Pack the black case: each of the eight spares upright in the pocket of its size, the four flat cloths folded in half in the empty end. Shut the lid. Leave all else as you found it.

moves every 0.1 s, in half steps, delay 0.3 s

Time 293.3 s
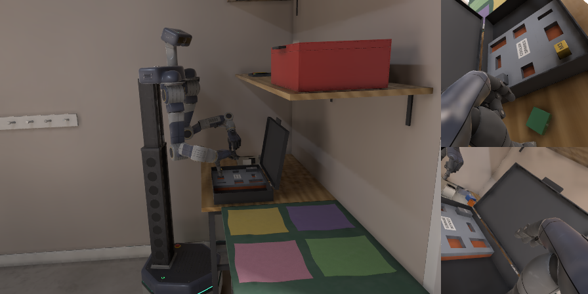C514 R503630663535585540556447564096t515488623i521606624m504606625r487607622l472604602e441615688 L515648799500600499471501596045t515494624i515413626m506456574r490460566l479461559e439614811

hold
hold
hold
L496498499501506496500t500495500i500504500
L493500496500512492500
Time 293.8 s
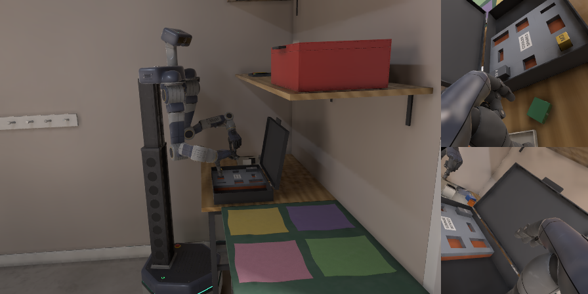C514 R503630663535585540556447564096t515488623i521606624m504606625r487607622l472604602e441615688 L516649804500600500469500595045t515494624i515413626m506456574r490460566l479461559e440614810

L491502495499518486500t500499500i500499500
L488504492499522483500t500495500i500504500m500500499
L488506492498524482500t500499500i500502500m501500500
L491508492498524482500t500496500i500504500
L494510492499524480500t500501500i500500499
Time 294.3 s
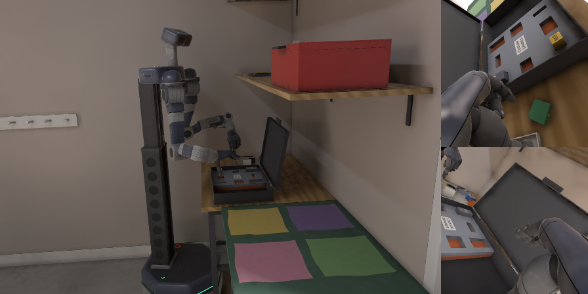C514 R503630663535585540556447564096t515488623i521606624m504606625r487607622l472604602e441615688 L516649803508600499479502598040t515491624i515415626m506456574r490460566l479461559e438613811

L493512493499524480500i500499500
L493516493498524482500i500499500
L493516493498524482500
L495516493498524482500
L494518495499524480500
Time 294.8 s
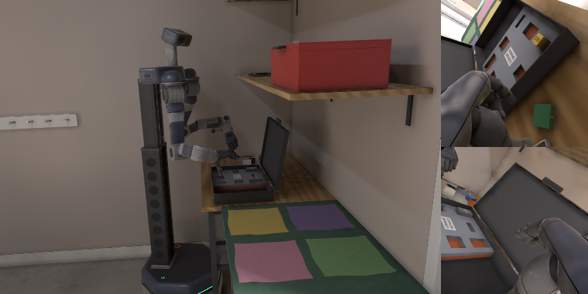C514 R503630663535585540556447564096t515488623i521606624m504606625r487607622l472604602e441615688 L514652800525597494502505600037t515489624i515417625m507456574r490460566l479461559e433611816

L495522493499524480500
L495522493498522482500
L496522496498522482500
L496522496499524480500
L497524494498524482500
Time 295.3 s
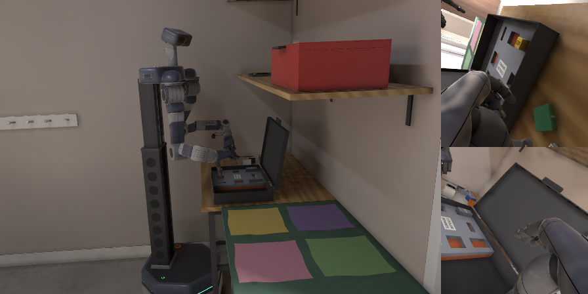C514 R503630663535585540556447564096t515488623i521606624m504606625r487607622l472604602e441615688 L514657798540591485526504597037t515489624i515417625m507456574r490460566l479461559e430610819

L497526494498524482500
L501530496495524482500
L506536497491524483500
L506538497491522486500
L503536497492518488500
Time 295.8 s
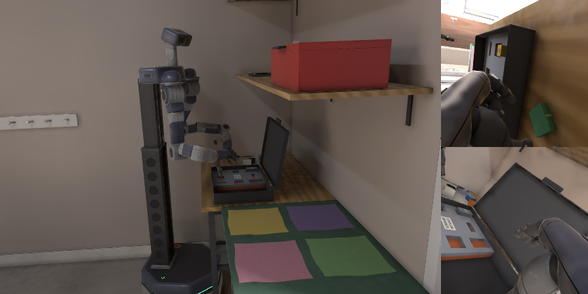C514 R503630663535585540556447564096t515488623i521606624m504606625r487607622l472604602e441615688 L514664796550582473547500588037t515489624i515417625m507456574r490460566l479461559e430609820

L500528500497510492500
L497518500
L497508500500500500500
hold
hold
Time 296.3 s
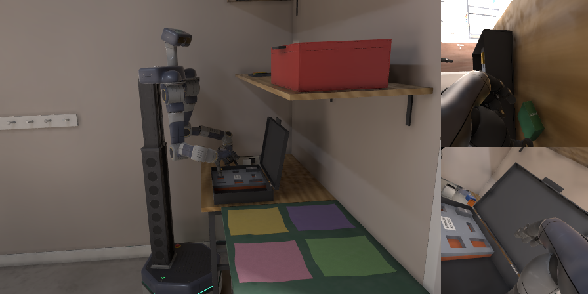C514 R503630663535585540556447564096t515488623i521606624m504606625r487607622l472604602e441615688 L516673795554574460560500580037t515489624i515417625m507456574r490460566l479461559e436611819

L499500501
L499502501
L500504500
L500506500
L500508500
L499508501
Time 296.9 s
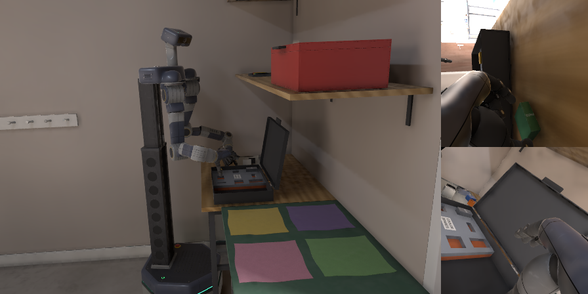C514 R503630663535585540556447564096t515488623i521606624m504606625r487607622l472604602e441615688 L515674795553575460560500580037t515489624i515417625m507456574r490460566l479461559e437611819

L499508501
L500508500
L500506500
L499504501
hold
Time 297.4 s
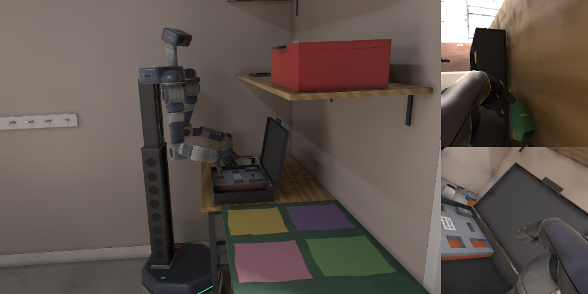C514 R503630663535585540556447564096t515488623i521606624m504606625r487607622l472604602e441615688 L516676795553575460560500580037t515489624i515417625m507456574r490460566l479461559e438612819

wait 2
Lt500495500i500505500
hold
Lt500495500i500505500
Lt500496500i500505500
Lt500497500i500505500
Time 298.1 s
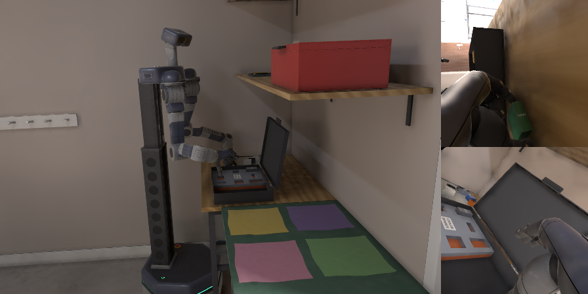C514 R503630663535585540556447564096t515488623i521606624m504606625r487607622l472604602e441615688 L516677795553575460560500580036t515488624i515418625m507456574r490460566l479461559e438612819

Lt500501500i500501500
Lt501495499i501505499m500500499r500500499l500500499
Lt501489498i501510498m500500497r500500497l500500497
Lt501486498i501512498l501500497
Lm500500497r500500497
Lt500487498i501513498m500500497r500500497l501499497
Lm500500497
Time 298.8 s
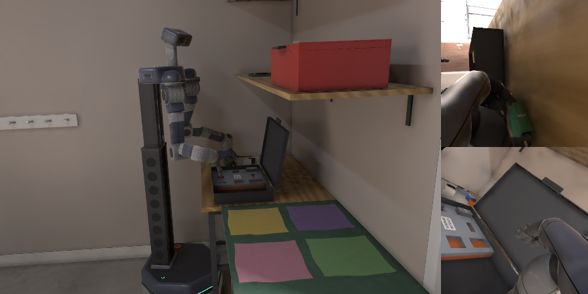C514 R503630663535585540556447564096t515488623i521606624m504606625r487607622l472604602e441615688 L516677795553575460560500580027t515483624i515425625m507456572r490460564l479461558e438612819

Lm500500497r500500497
Li502513498m500500497r500500497l500500498
hold
Lm500500497r500499498l500499498
L499494499
